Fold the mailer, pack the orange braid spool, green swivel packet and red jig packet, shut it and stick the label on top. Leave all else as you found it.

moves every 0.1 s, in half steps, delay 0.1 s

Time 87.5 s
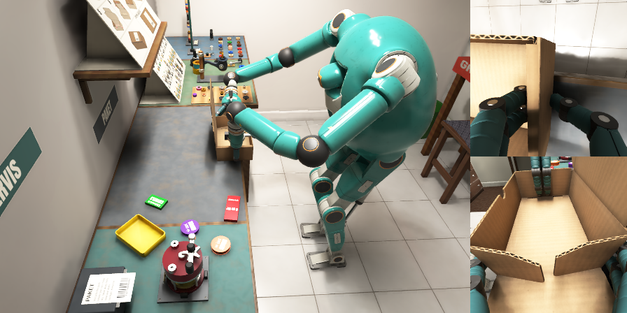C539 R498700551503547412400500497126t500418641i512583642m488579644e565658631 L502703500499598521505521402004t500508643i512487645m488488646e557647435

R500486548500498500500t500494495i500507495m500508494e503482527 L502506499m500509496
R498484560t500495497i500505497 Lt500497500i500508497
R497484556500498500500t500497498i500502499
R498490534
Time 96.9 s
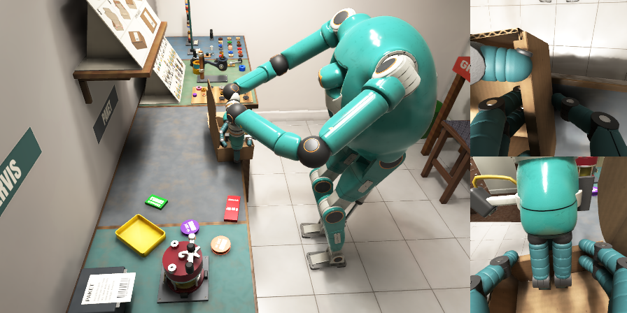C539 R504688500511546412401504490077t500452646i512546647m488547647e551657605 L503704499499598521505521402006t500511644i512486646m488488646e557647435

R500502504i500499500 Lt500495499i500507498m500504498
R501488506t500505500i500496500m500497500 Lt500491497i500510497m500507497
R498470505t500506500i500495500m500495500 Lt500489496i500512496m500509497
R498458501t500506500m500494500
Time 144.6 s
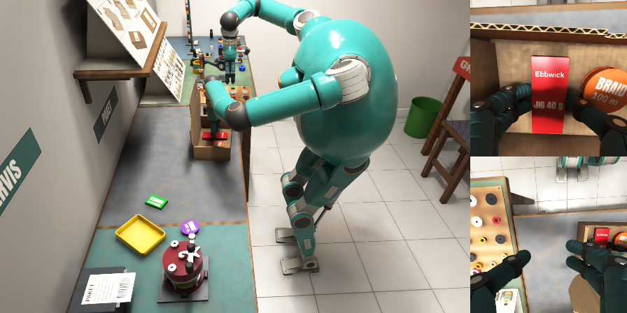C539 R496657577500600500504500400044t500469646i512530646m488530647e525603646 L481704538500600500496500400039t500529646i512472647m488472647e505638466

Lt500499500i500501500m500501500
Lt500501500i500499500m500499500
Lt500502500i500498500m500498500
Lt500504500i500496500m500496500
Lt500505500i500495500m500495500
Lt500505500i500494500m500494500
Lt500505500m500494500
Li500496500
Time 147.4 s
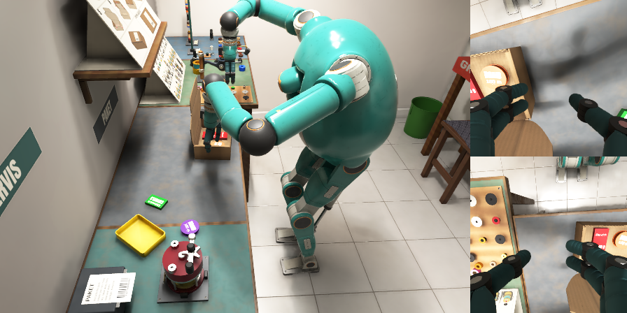C539 R496657577500600500504500400044t500469646i512530646m488530647e525603646 L479679485492600501474499403051t500535645i512466647m488466646e516621416

L441520404492514506500
L433524409492516510500
L426526417492516512500
L421528426495516513500
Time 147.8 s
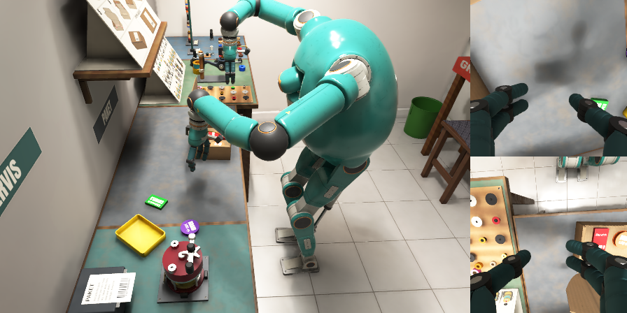C539 R496657577500600500504500400044t500469646i512530646m488530647e525603646 L467683464489599496464493407051t500535645i512466647m488466646e522618408

L419532436496516511500
L420536444499516507500
L430536457502514504500
L439532466503510501500
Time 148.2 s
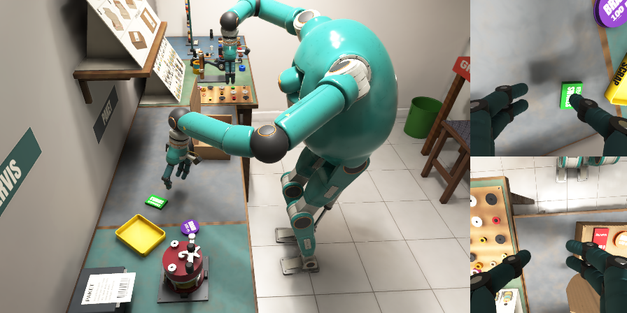C539 R496657577500600500504500400044t500469646i512530646m488530647e525603646 L449690450482598496454488412051t500535645i512466647m488466646e521621410

L449526475
L459522481504502498500
L475514489
hold
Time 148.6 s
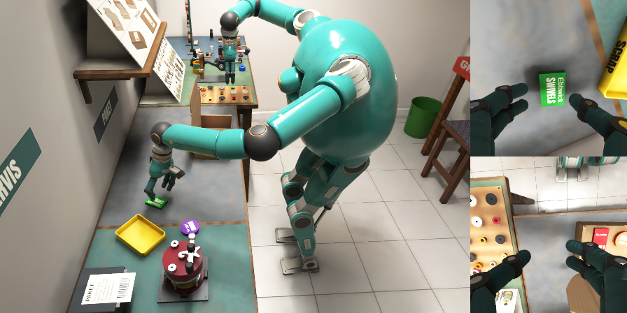C539 R496657577500600500504500400044t500469646i512530646m488530647e525603646 L438696444483599499450490414051t500535645i512466647m488466646e517625416

hold
hold
L495508498501494488500t500505500i500496500m500496500
L488514497502488475500t500506500i500494500m500494500
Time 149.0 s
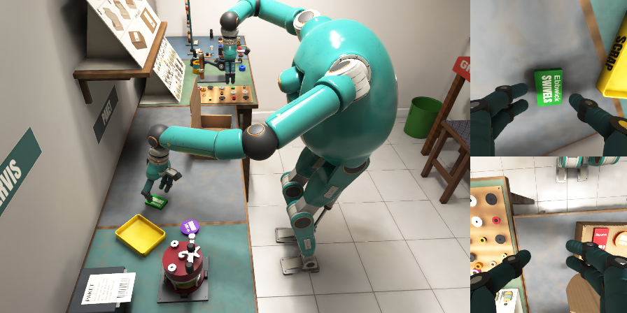C539 R496657577500600500504500400044t500469646i512530646m488530647e525603646 L437697443483599499450491414051t500535645i512466647m488466646e516625417

L486518498503488472500
L493526499501494482500
L499532498499498494500
L501530497
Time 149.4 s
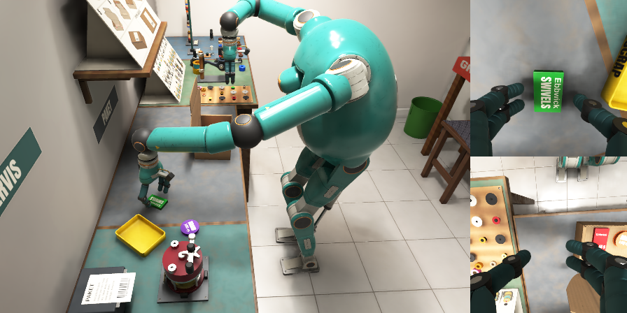C539 R496657577500600500504500400044t500469646i512530646m488530647e525603646 L435701443500600500455500411062t500540645i512461647m488461646e508627432

L501522497
L498512501
hold
hold
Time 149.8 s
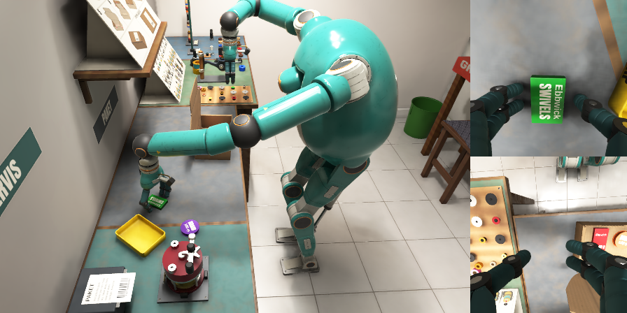C539 R496657577500600500504500400044t500469646i512530646m488530647e525603646 L435706443500600500455500411063t500540645i512460646m488460646e508629435

hold
L500500500t500496500i500504500m500504500
L498498501t500495500i500505500m500505500
Lt500495500i500505500m500505500
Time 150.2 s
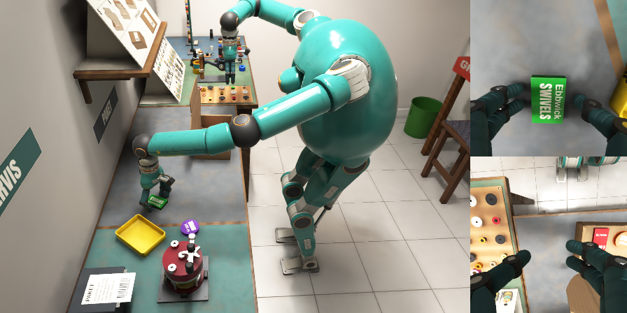C539 R496657577500600500504500400044t500469646i512530646m488530647e525603646 L435706443500600500455500411060t500539645i512461646m488462646e508629435

Lt500495500i500505500m500505500
Lt500495500i500505500m500505500
Lt500495500i500505500m500505500
Lt500495500i500505500m500505500
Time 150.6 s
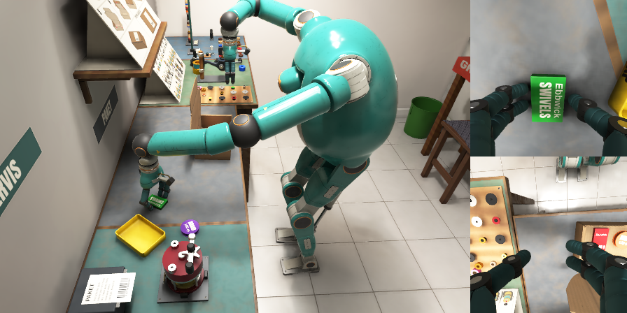C539 R496657577500600500504500400044t500469646i512530646m488530647e525603646 L435705443500600500455500411048t500533645i512467646m488468646e508629435

Lt500495500i500505500m500505500
Lt500495500i500505500m500505500
Lt500495500i500505500m500505500
Lt500499500i500501500m500501500
Lt500496499i500503499m500503499
L502498499t500495498
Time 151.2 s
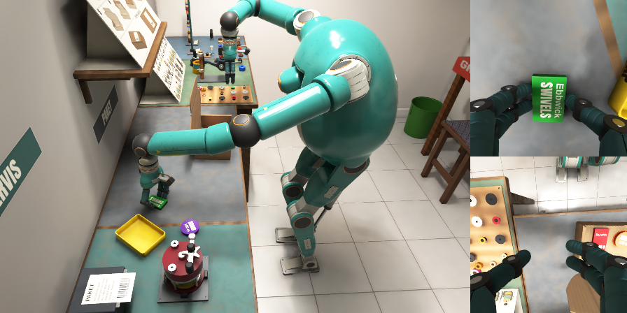C539 R496657577500600500504500400044t500469646i512530646m488530647e525603646 L435705443500600500455500411039t500528646i512472647m488473647e508629434

L502486499500500504500t500494498i500504499m500504499
L502472499500500509500
L502466499500500520500t500495499e531478431
L504466500499500527500
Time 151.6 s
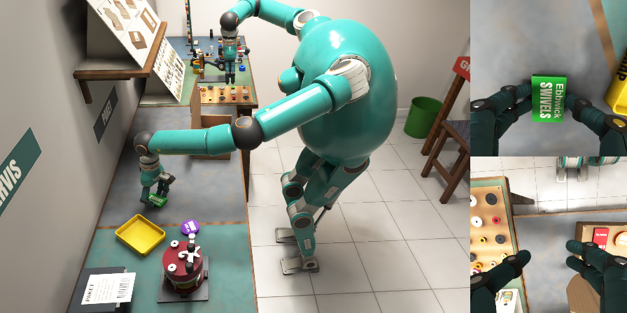C539 R496657577500600500504500400044t500469646i512530646m488530647e525603646 L435702443496600499455498411038t500527645i512472646m488473646e510628429

L507478501500500520500
hold
hold
L498500501500500500500
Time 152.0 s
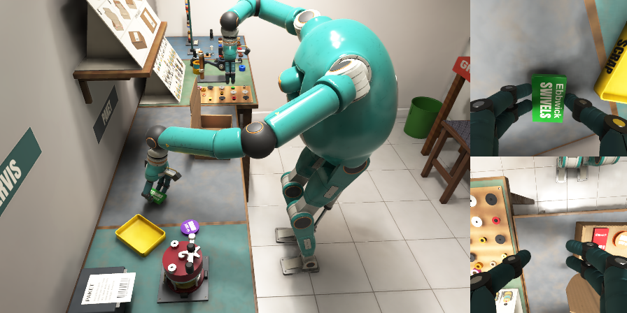C539 R496657576500600500504500400044t500469646i512530646m488530647e525603646 L436697443483599499456492411038t500528645i512472646m488473646e515625418

hold
L503496501
L517484510498500501500
L534470522494500501500
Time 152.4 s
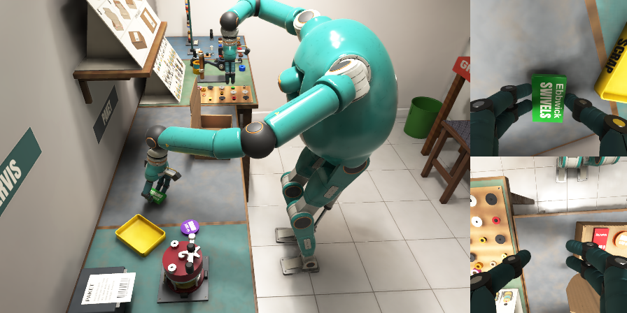C539 R496657577500600500504500400044t500469646i512530646m488530647e525603646 L436697443483598499456492411038t500528645i512472646m488473646e515624418

L551460530493496499500
L563456538494492496500
L575456545493488494500
L584460555494486492500
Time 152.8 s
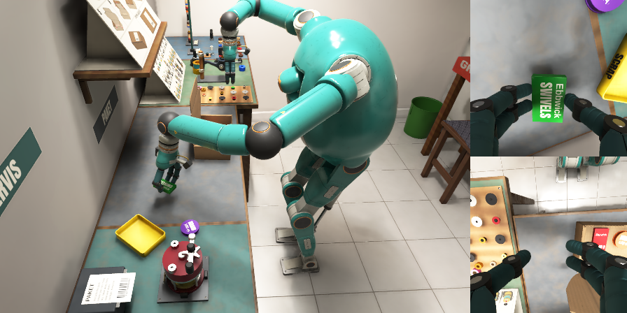C539 R496657577500600500504500400044t500469646i512530646m488530647e525603646 L446689448483598494459487410038t500528645i512472646m488473646e519620412

L589466561497486488500
L591472567500486485500
L589478572501486482500e488492512
L583482579501486482500
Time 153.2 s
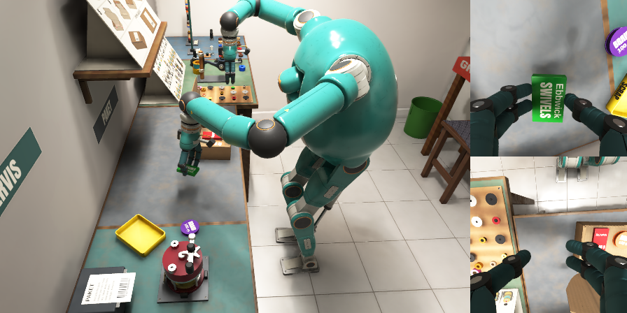C539 R496657577500600500504500400044t500469646i512530646m488530647e525603646 L465682461490599490467487406038t500528645i512472646m488473646e520617410

L572482588502488484500
L559480598505488487500
L541480606507488490500
L528480610506488493500
